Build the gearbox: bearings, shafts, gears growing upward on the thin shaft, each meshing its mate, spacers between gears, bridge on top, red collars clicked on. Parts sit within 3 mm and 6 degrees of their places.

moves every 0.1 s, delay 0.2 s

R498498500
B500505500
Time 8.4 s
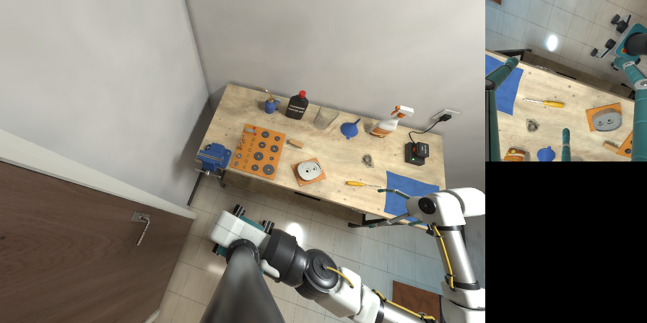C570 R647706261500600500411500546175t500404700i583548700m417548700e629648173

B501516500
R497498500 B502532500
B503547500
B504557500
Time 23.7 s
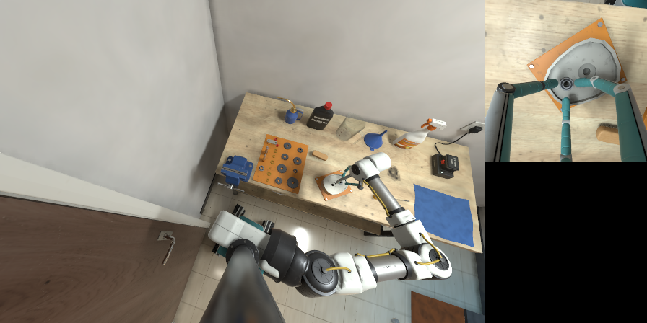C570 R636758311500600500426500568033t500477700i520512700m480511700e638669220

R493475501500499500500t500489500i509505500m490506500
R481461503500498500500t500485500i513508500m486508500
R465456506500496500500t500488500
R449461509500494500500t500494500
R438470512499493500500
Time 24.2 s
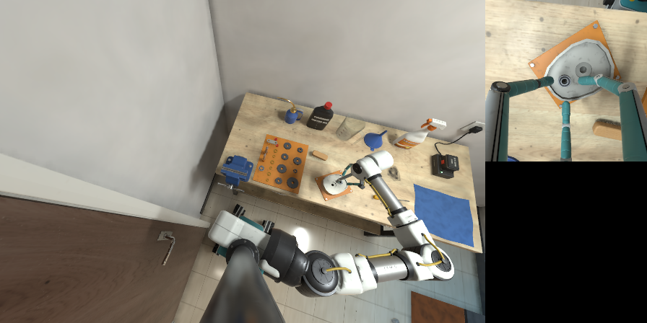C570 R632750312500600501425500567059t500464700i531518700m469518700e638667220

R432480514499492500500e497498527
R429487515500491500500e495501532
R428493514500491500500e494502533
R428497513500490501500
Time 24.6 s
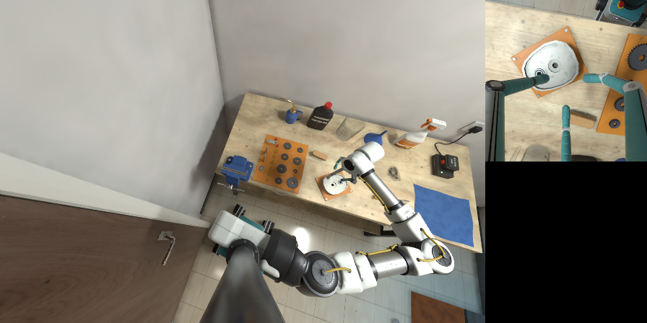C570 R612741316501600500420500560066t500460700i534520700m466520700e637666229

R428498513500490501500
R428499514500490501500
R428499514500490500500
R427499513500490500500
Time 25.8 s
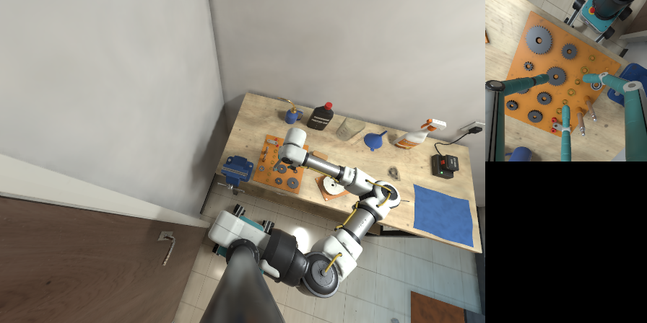C570 R541740330501600500405501530066t500460700i534520700m466520700e612673278

R462538506501497501500
R479553503501498501500
R492556500
R499548499
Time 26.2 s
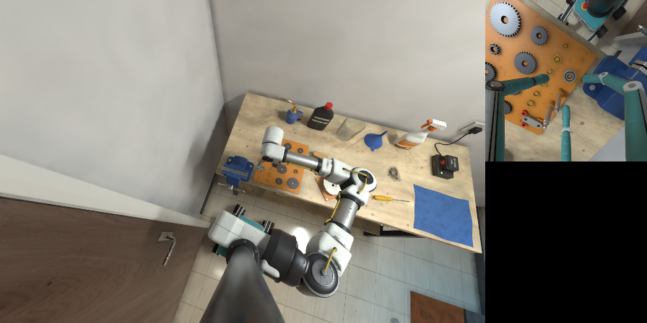C571 R524748332501600500403501525066t500460700i534520700m466520700e602680286

R500532499
R499517499
hold
hold
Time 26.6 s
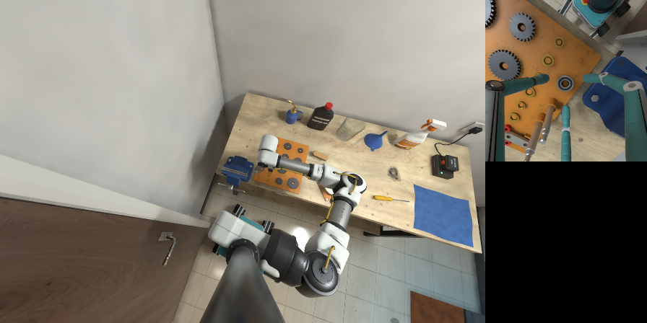C570 R523763333500600500403500524066t500460700i534520700m466520700e600687284

hold
R500505501t500503500i498498500m503498500
R501512502t500505500i496497500m505497500
R501513502t500505500i496497500
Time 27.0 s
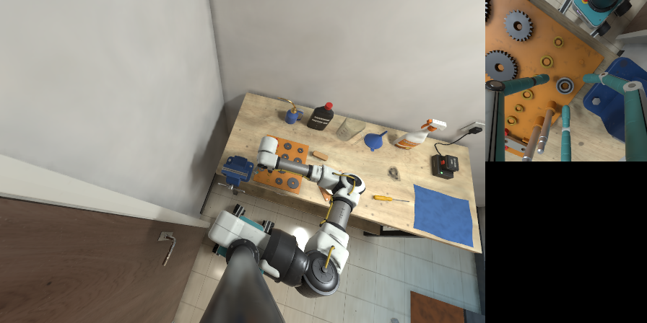C570 R523765333500600500403500524065t500461700i534520700m466520700e600687284

R499509500t500505500i495497500m505497500
R498504499t500505500i495497500m505497500
Rt500506500i495497500m505497500
Rt500506500i495497500m505497500
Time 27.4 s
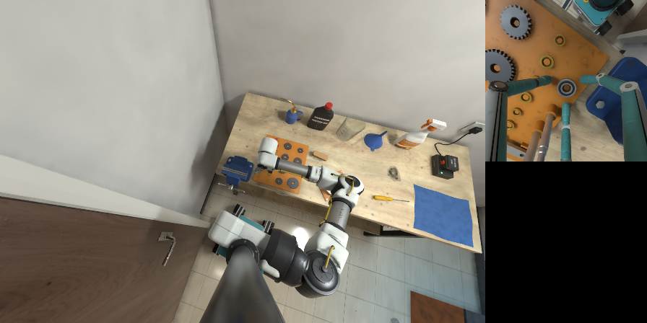C570 R523768333500600500403500524051t500468700i528516700m472516700e600689283

R499499500t500506500i495497500m505497500
Rt500506500i495497500m505497500
Rt500506500i495497500m505497500
Rt500506500i495497500m505497500
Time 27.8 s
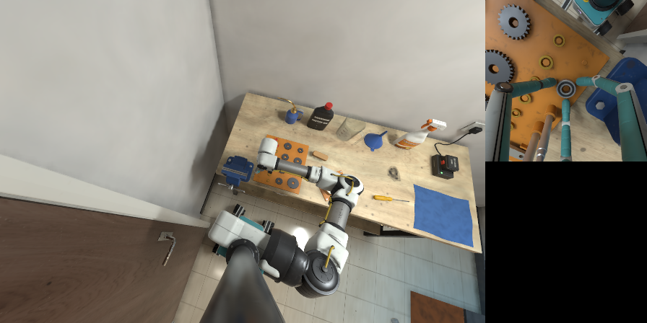C570 R523769333500600500403500524036t500476700i522512700m479512700e600689283

Rt500501500i499500500m505497500
Rt500504498i494497498m506497498
Rt500508497i489494496m510494496
R499498500t500513496i484491494m514492494
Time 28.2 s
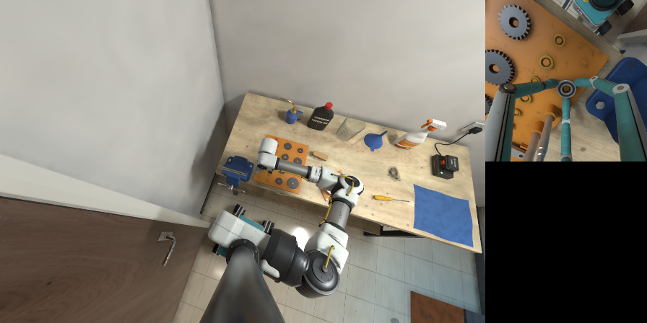C570 R523769333500600500403500524032t500478700i520512700m481511700e600689283

R499497500t500512497i485491495
R499495500t500511497m514492495
R498493499
R498488499
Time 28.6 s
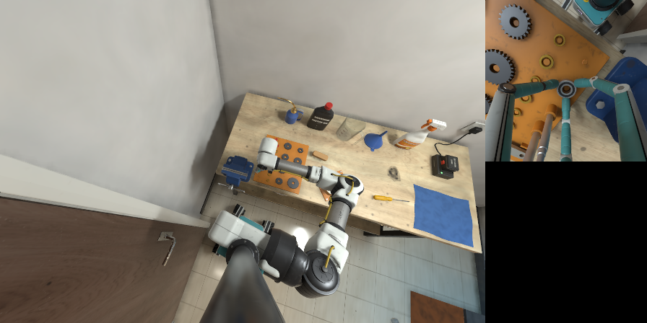C570 R523768333500600500403500524030t500479699i519511699m482510699e600689283

R498481499
R499467500e505481505
R499452500e506473507
R500438500e507466508
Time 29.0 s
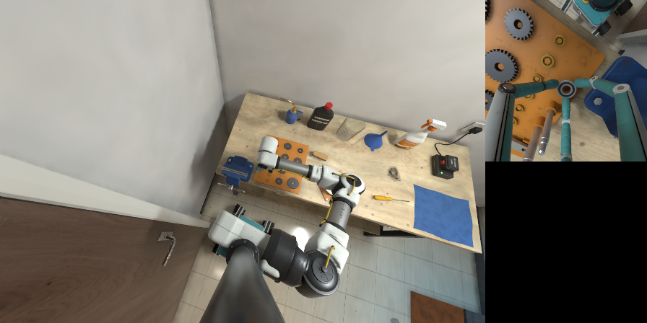C570 R523763333500600500403500524030t500479699i519511699m482510699e601686284

R503435498
R522449493499502500500
R543468487499504500500
R560486483499507500500
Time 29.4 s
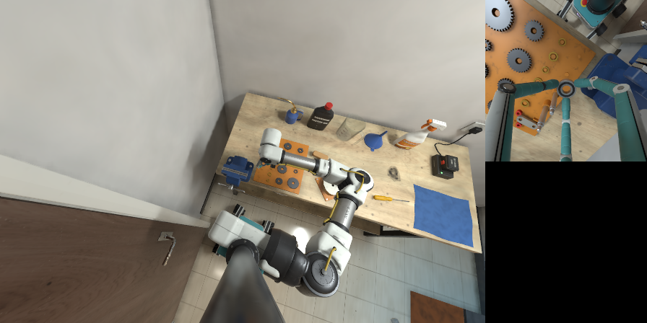C570 R526742333500600501403500524030t500479699i519511699m482510699e604675285

R567494481500508500500
R568498481500508499500
R567499481500509499500
R567499481500509499500
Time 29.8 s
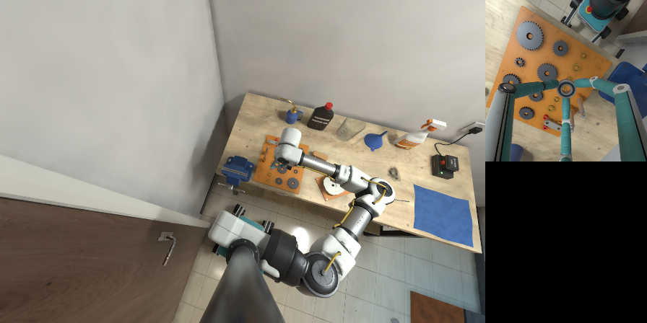C570 R547739327499600500405499533030t500479699i519511699m482510699e619673270

R567499481499510500500
R567499481499510499500e529490444
R566499482499511499500e525490445
R566499482500511499500e521489446
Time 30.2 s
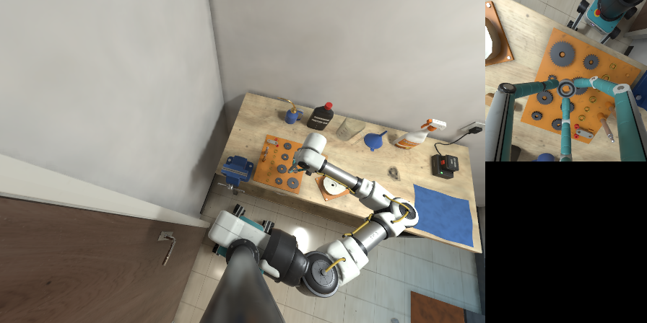C570 R570739321499600500410500543030t500479699i519511699m482510699e630671252

R567500482500511499500e518491446
R567501481500510499500i486490495m514493495e514492449
R567504481500510499500e511493451
R566509481500510499500
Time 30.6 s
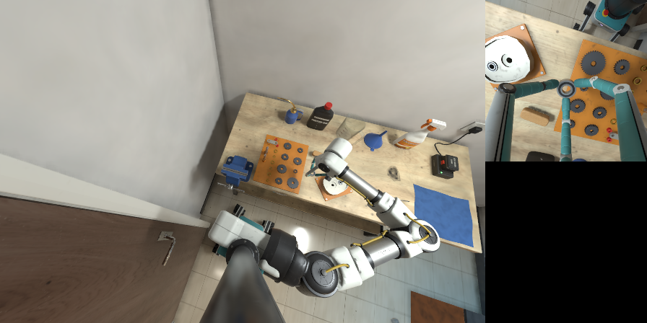C570 R593740315500600500416500554030t500479699i519511699m482511699e636667235

R564517482500509499500
R557528484500508500500
R549537487500507500500
R532539490500506499500
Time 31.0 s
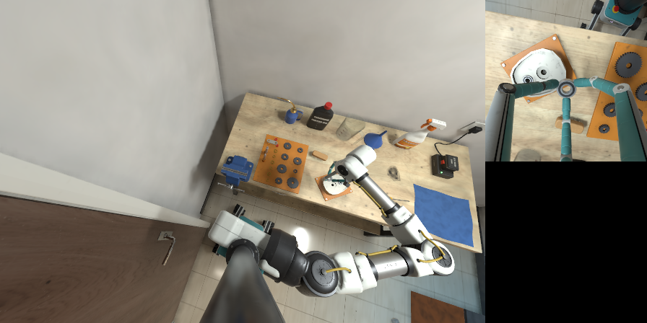C570 R615745310500600500422500563030t500479699i520510699m482511699e638666221

R518535494
R505522498
hold
R498501500
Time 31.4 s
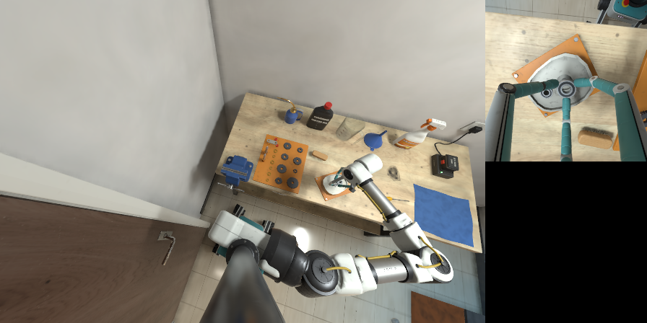C570 R624757307500600500426500567030t500479699i520510699m482511699e637670218

Ri485492495m513491495
hold
hold
R499505500
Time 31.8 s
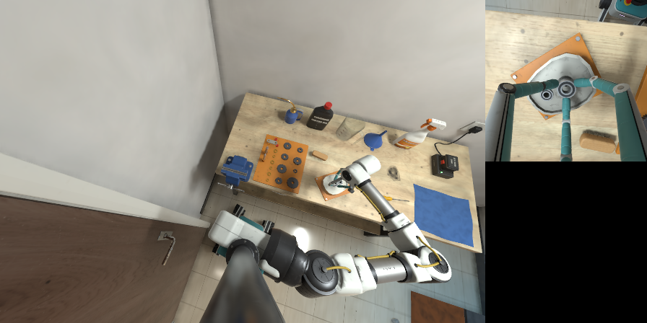C570 R624758307501600500426501567030t500479699i519511699m482510699e637670218

R500511500
R500514500500500501500
R500511500
R499506500
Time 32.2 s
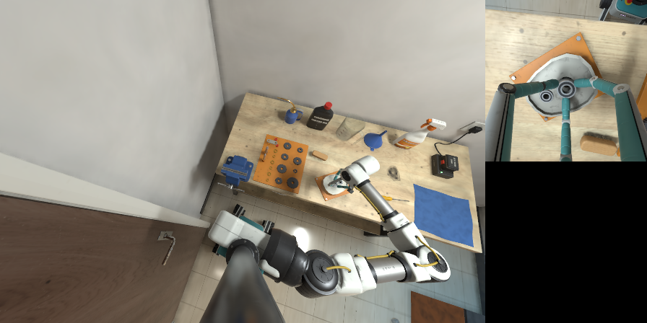C570 R625761307501600500426501567030t500479699i519511699m482510699e637672218

hold
hold
Rt500508498i490493497m511495497
R498498500t500503499i497498499m504498499
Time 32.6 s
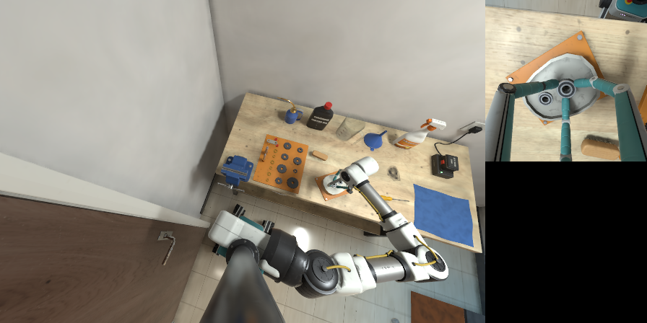C570 R625763308500600500426500567030t500479699i519511699m482510699e637672218

R498495500t500499500i501500500m499500500
R498492500t500499500i501501500m499501500
R498487500t500498500i501501500m498501500
R499485499t500498500i502501500m498501500
R499487499t500497500m497502500
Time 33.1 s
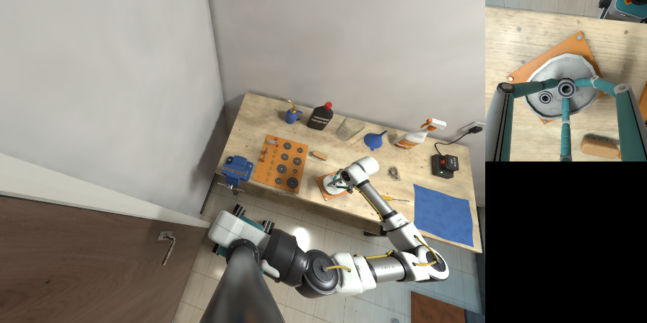C570 R625761308500600500426500567034t500477699i521512699m480511699e637672218

Ri502501500
Rt500498500
hold
hold
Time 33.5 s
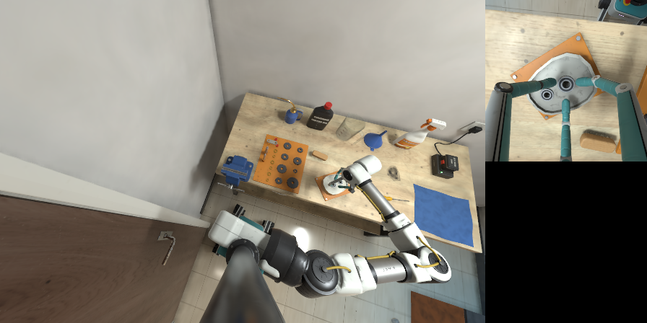C570 R625758307500600500426500567040t500473699i523513699m477513699e637671218

R498499500
R497491501500501500500t500499500i501501500m499501500e501494500
R495476502
R486462505500503500500
R472454510500506499500
R457457515500509500500
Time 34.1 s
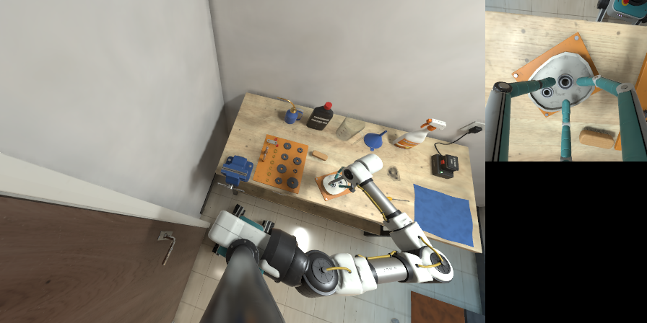C570 R623752308500600500427500568042t500472699i524514699m476514700e638668218

R446465521500511500500
R440475523500512500500
R437484525499513500500e493503543
R435490525500514500500e490504546
